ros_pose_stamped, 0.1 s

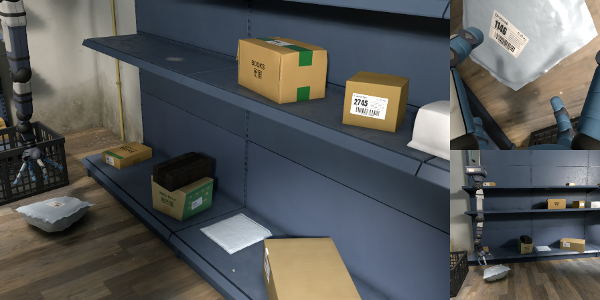R 6 -30 220, 7 -33 -94, -20 92 -34, 128, tips 0 -73 147, 115 0 129, 0 71 147, -115 0 129. Base. Camera -460 -2230 1217, 53 76 -38, 82 -57 1
pose: {position: {x: 0.0064, y: -0.0304, z: 0.2200}, orientation: {x: -0.104, y: 0.979, z: -0.173, w: 0.020}}
gripper: {position: 0.1283}
thumb: {thumb_x: 0.0000, thumb_y: -0.0731, thumb_z: 0.1465}
index: {index_x: 0.1148, index_y: 0.0000, index_z: 0.1291}
middle: {middle_x: 0.0000, middle_y: 0.0712, middle_z: 0.1469}
ring: {ring_x: -0.1148, ring_y: 0.0001, ring_z: 0.1286}
base: {forward: 0.0000, left: 0.0000, turn_left: 0.000}

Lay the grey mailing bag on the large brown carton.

pose: {position: {x: 0.0068, y: -0.0315, z: 0.2199}, orientation: {x: -0.104, y: 0.979, z: -0.173, w: 0.020}}
gripper: {position: 0.0856}
thumb: {thumb_x: 0.0000, thumb_y: -0.0593, thumb_z: 0.1471}
index: {index_x: 0.1125, index_y: -0.0001, index_z: 0.1313}
middle: {middle_x: 0.0000, middle_y: 0.0540, middle_z: 0.1470}
ring: {ring_x: -0.1128, ring_y: 0.0001, ring_z: 0.1308}
